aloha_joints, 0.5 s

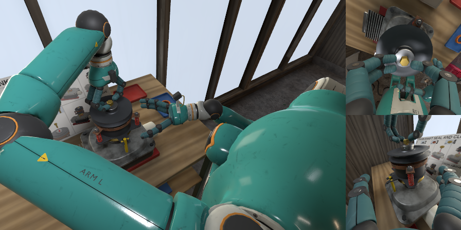R joints 20 21 -29 131 -153 42 -83, 423 38 228, 63 77 -10, 76 -64 -10, 126, tips 0 -82 142, 12 80 143, -12 80 143. L joints 100 47 -67 85 -81 99 -20, 499 105 282, -1 0 -100, 16 -99 0, 26, tips 0 22 129, 12 -21 131, -12 -21 130. Torso joints 478. Base. Camera 72 326 708, 44 -55 -71, -74 -67 7
[1.751, 0.816, -1.172, 1.483, -1.421, 1.734, -0.346, 0.20, 0.000, 0.022, 0.129, 0.012, -0.021, 0.131, -0.012, -0.021, 0.130, 0.357, 0.362, -0.515, 2.289, -2.674, 0.735, -1.440, 1.00, 0.000, -0.082, 0.142, 0.012, 0.080, 0.143, -0.012, 0.080, 0.143, 0.478, 0.000, 0.000, 0.000]

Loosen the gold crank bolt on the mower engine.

[1.722, 0.807, -1.122, 1.494, -1.458, 1.761, -1.404, 0.20, 0.000, 0.022, 0.129, 0.012, -0.021, 0.131, -0.012, -0.021, 0.131, 0.357, 0.362, -0.515, 2.289, -2.674, 0.735, -1.440, 1.00, 0.000, -0.081, 0.142, 0.012, 0.080, 0.143, -0.012, 0.080, 0.143, 0.478, 0.000, 0.000, 0.000]
